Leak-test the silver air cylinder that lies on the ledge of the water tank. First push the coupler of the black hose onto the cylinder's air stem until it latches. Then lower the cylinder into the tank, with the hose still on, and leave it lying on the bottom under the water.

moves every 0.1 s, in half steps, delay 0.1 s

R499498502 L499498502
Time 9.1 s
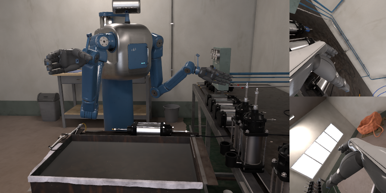C514 R420519501536506407407499464136t521485675i530648677m506649678r482650673l460647646e406612623 L645567675554515417421474444136t521515675i530352677m506351678r482350673l460353646e529615779

hold
Li501500500m501500500r500515502l500503502
R499496504 Li503500500m502500500r501559491l502531509
Li503500500m503500500r502583458l509576494
Lr503569425l510585454
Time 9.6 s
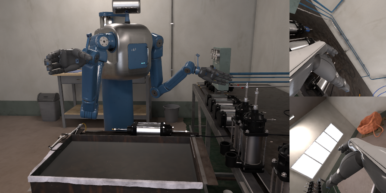C514 R420519501536506407407499464136t521485675i530648677m506649678r482650673l460647646e406612623 L645567675554515417421474444136t521515675i533352677m508351678r483413659l464394654e529615779

Lr502530436l506552436
Ll501513452
Lr501500492l500500482
Lr501500497l501500497
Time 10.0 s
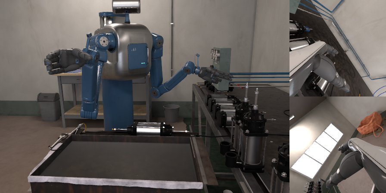C514 R420519501536506407407499464136t521485675i530648677m506649678r482650673l460647646e406612623 L645567675554515417421474444136t521516675i533352677m509351678r486443596l469446589e529615779

R499492502 L499494502l501500497
R499478502e502482499 L499480502e502482499
R499460504e502464501 L499462502l501500497e502464499
R499448504e502452501 L499448504l501499498e502452499
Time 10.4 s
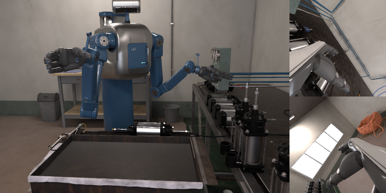C514 R420515500536505407407499464136t521485675i530648677m506649678r482650673l460647646e406608623 L645563675554515417421474444136t521516675i533352677m509351678r486443594l470446586e530612779

R499450504e501452496 L499450504e503454497
R499456502e500456500 L499456504l500499499e501456498
R499470502e500466506 L499470502e498466499
hold
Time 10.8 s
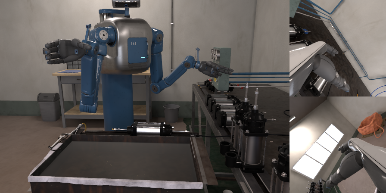C514 R420507500536506407407499464136t521485675i530648677m506649678r482650673l460647646e406600623 L645555675554515417421474444136t521516675i533352677m509351678r486443594l470445585e529603779

R499496504
hold
hold
hold
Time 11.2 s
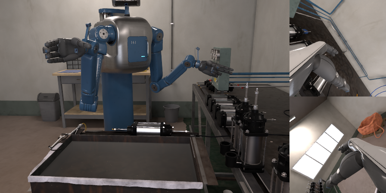C514 R420507500536506407407499464136t521485675i530648677m506649678r482650673l460647646e406600623 L645555675554515417421474444136t521516675i533352677m509351678r486443594l470445585e529603779

R510508507501498504500t500501500i500499500m500499500r500499500l500499501 L493506494503506497500t500499500i501504501m500501500
R522522510504496509500t500504501i500496501m500495500r500495500l500497502 L484514483509512492500t500495501i501508501m500505500
R539538517506492514500t500507501i500493501m500492500r500492500l500494503 L475526472513518485500t500493501i500510501m500508500
R548546520508490517500t500510501i500491501m500490500r500490500l500493504e477508537 L468532466516524482500t500491501i500510500m500510500e503478557
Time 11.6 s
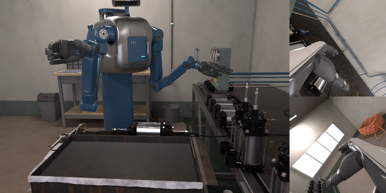C514 R424511502538510408408495461134t522489676i530644678m506644678r482645673l460643648e405601627 L642558671549517414416481448131t522511676i534360678m509356678r486443594l470445585e528601783

R556558524509488519500t500511500i500490500m500490500r500490500l500493503e471508542 L465536463518528480500t500490501i500510500m500510500e512472566
R557560525510488522500t500510500i500490500m500489500r500490500l500494503e470506541 L463536460518528480500t500490500i500510500m500511500e522472560
R559562527510486522500t500510500i500490500m500489500r500490500l500493503e472506540 L464536459520528481500t500489500i500510500m500511500
R556560529510486522500t500505500i500496500m500495500r500495500l500494503e473504538 L464536459521528479500t500489500i500510500m500511500
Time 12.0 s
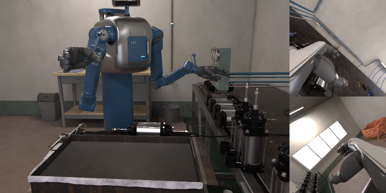C514 R436524507543522412413485454106t522502677i530630678m506630678r482631673l460633653e400602636 L634566663535523409407500463104t522497677i534374678m509370678r486443594l470445585e531596795

R556562530510486522500t500504500i500496500m500496500r500496500l500499500e473502538 L465536457521530479500t500490500i500510500m500510500
R555560534510486522500t500505500i500498500m500499500l501498501e472500534 L463534456518530480500t500489500i500510500m500510500
R554560536512486522500t500501500i500500499r500499500e472498532 L462534458518530480500t500490500i500510500m500510500
R554560538512486522500t500502500i500500499m500499500r500499500e475498528 L462534458520528481500t500490500i500505500m500511500
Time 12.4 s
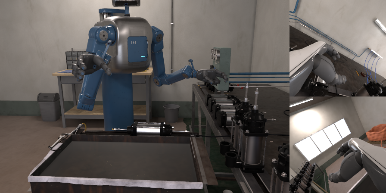C514 R448537514546535418420476445098t522508677i530627678m506627678r482628673l461629654e395603644 L626574653521531407403517483078t522484677i534387678m509383678r486443594l470445585e540591803

R553560540510486522500t500499500e478498527 L463534456520528481500t500491500i500505500m500505500
R551562541511486520500i500499501e478500527 L463534456520528481500t500497500m500505500
R550560543511488520500e478498525 L465534457521530479500t500497500
R549558547511488520500e481496524 L463532456521530479500i500502500l500500499
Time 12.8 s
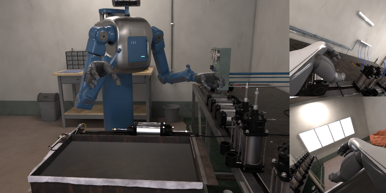C514 R458550522546548425429469437098t522507677i530626678m506626678r482627673l461629654e391603650 L618582644509542410405532505064t522477677i534392678m509391678r486443594l470445585e552586806

R546558549510488522500 L463532454520530481500t500493499i500504499m500504499r500499497l500499497
R546558551511486520500 L463532454520528481500t500500499i500500499m500501500r499500500l501500500
R545558552511486520500e486498521 L464530452520528481500t500501500i500498500m500499500l500500501
R543556554511486520500e486498519 L461532454520530481500r500500502
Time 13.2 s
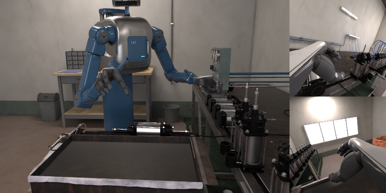C514 R468563533544559432439464429098t522507677i530626678m506626678r482627673l461629654e389603656 L610590635499553415414542527061t521474676i534393678m509393678r486443593l470445584e568580804

R540554555511488520500e489498518 L461532454521530479500
R540554557511488520500e492498521 L463532454521530479500
R539556559512488518500e494498521 L462530452520528481500l501500500
R539554561510488517500e496500522 L461530454520528481500
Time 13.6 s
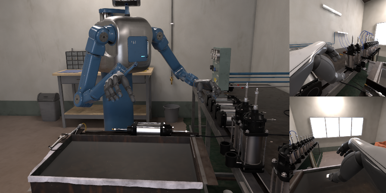C514 R477574544539569439450461423098t522507677i530626678m506626678r482627673l461629654e388603661 L601598625492565424428549549063t521475677i534391678m509392678r486443594l470444585e585573798

R536554562510488517500 L461530454521528479500
R534552564512488518500 L461532454523530479500
R533552566512488518500 L460530451522530481500
R531552567510488517500e497498524 L462530452520528481500
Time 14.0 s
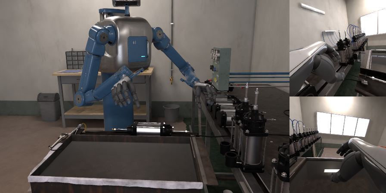C514 R484586558534578447461460417098t522507677i530626678m506626678r482627673l461629654e388603667 L593606616489576436446549569063t521475677i534391678m509392678r486443594l470444585e600567786

R530552571510488515500e495498524 L462530452520528481500
R528548570510490515500e499498525 L460532451520528481500
R528548570510490515500e502498521 L460530451520530481500
R527548572510490515500e496498505 L458532451520530481500
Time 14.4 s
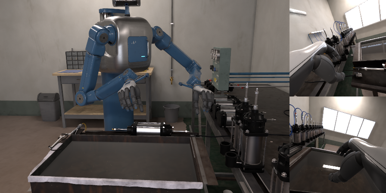C514 R490596572527584453471461413098t522507677i530626678m506626678r482627673l461629654e388602673 L585614607489585449468545583063t521475677i534391678m509392678r486443594l470444585e611562770

R527548572510488515500e491500487 L458530449521528479500
R528548570510490515500e497500489 L457530448523528479500
R526548568510490515500e507502504 L457530448522528481500
R525544565510490515500e514502516 L458528451519526483500
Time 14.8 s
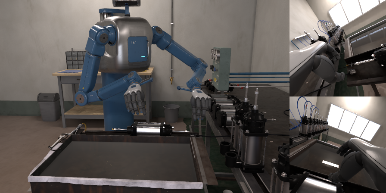C514 R496606587521589459481463409098t522507677i530626678m506626678r482627673l461629654e387602674 L577621597494593464491536593063t521475677i534391678m509392678r486443594l470444585e619556750

R520536554509492513500e513504512 L465524461517522484500
R514522537506494508500e507502490 L475514472512516489500
R505512520e502502480 L485506485506510493500
R500504506 L491500493
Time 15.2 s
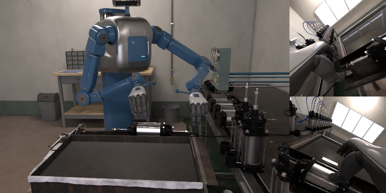C514 R499612596516592463487465407098t522507677i530626678m506626678r482627673l461629654e388602674 L572626592498596472505528596063t521475677i534391678m509392678r486443594l470444585e621553737

hold
R500498500 L498498501
hold
hold
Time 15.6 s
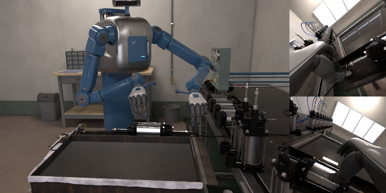C514 R499612596516592464487466407098t522507677i530626678m506626678r482627673l461629654e388603674 L572626591498596472505528596063t521475677i534391678m509392678r486443594l470444585e621552736

hold
hold
R496498501
L498496501
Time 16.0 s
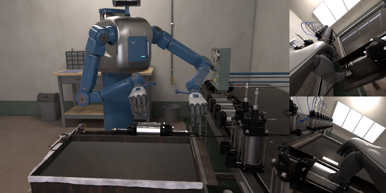C514 R499612596516592464487466407098t522507677i530626678m506626678r482627673l461629654e388603674 L572626591498596472505528596063t521475677i534391678m509392678r486443594l470444585e621552736

R495498503
L496496501
R498498501
hold
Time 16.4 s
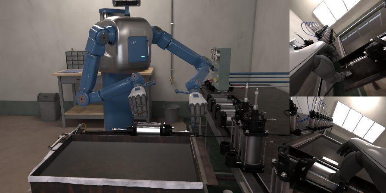C514 R499612596516592464487466407098t522507677i530626678m506626678r482627673l461629654e387602674 L571626591498596472505528596063t521475677i534391678m509392678r486443594l470444585e621552736

L499498502
R502502501506500502500 L499500502504500499500t500496500i500504500m500503500e508484486
R510508501515502506500e542512483 L502502501511502499500t500493500i500507500m500507500e512476474
R521512500524504511500e565520456 L503504497517502499500t500490500i500510500m500509500
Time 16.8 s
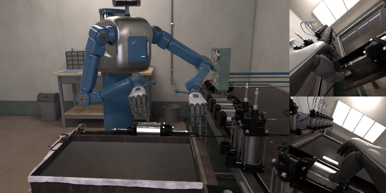C514 R499613596515594468487470406098t522507677i530626678m506626678r482627673l461629654e390603673 L572626592498597475506525597056t522472677i534395678m509395678r486443594l470444585e622550734

R528518498532504513500e583522449 L505510497521502500500t500496500i500505500m500505500
R528526498534504514500e589520465 L505514497525502499500t500497500i500504500m500505500
R527538499534504514500e585516485 L507518498528502498500m500501500e512458437
R520552502526502512500e557508496 L502524499525502499500t500491498i500505499m500504499r500500497l500500498
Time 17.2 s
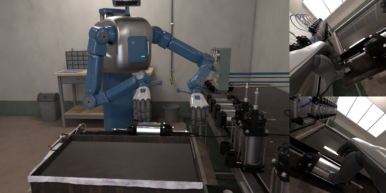C514 R505619597506599489486490402098t522507677i530626678m506626678r482627673l461629654e406607666 L573630592499600491507509599043t522466677i534402678m509402678r486443594l470444585e624544724

R510564503515502506500e518502503 L500534500517502499500t500498500i500501500m500501500r499500500l500501500
R499572502e489498509 L495540503511502499500t500496500i500502500m500502500r500500499l500500499
R495572503e478498510 L493538504t500503501i500498501m500499501r500500501l500500501
R496564501t500504500i500499500m500497500r500497500l500495501e479498509 L493530502i500499500r500500501
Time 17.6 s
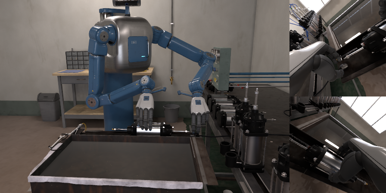C514 R506633597502600496485496401098t522507677i530626679m506626678r482627673l461629654e407607668 L573638592500600501509500600037t522462676i534404678m509404678r486443593l470445584e623543718

R498552501t500505500i500497500m500495500r500495500e479498492 L495526503
R499542502t500505500m500495500r500495500e478498475 L496522501
R498534499i500497500e478498467 L496520501
R496524499i500497500e486498475 L496514501
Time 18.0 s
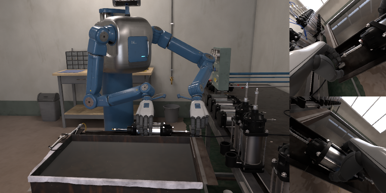C514 R506643597502600495485495401089t522512677i530623678m506621678r482622673l461625655e402606665 L572643593500600501509500600040t522464677i534403678m509403678r486443594l469445585e622546718

R498510501t499500500i500502500
Rt500505500i500500499m500499500
Rt500509500i500497500m500497500
Rt500512500i500495500
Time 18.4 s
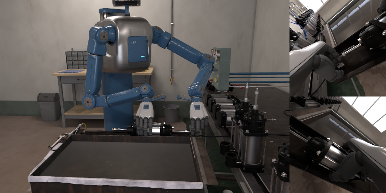C514 R506644597503600497486497401086t522513676i530622678m506620678r482621673l461625655e402606663 L572644593500600500509500600040t522464677i534403678m509403678r486443594l469445585e621547718

Rt499500500i500498500m500501500 L498500499
Rt499497500l500498500 L498502499
Ri500501500 L498504499
hold
